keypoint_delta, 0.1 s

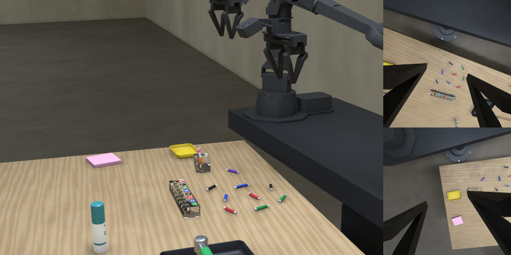R 86 221 1712, -1 100 -1, 35 -1 -94, 66. L 210 289 1430, 3 100 -3, 32 -3 -95, 66. Camera 544, -1 27 96, 100 3 0

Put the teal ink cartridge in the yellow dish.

R500500500502500496498500504
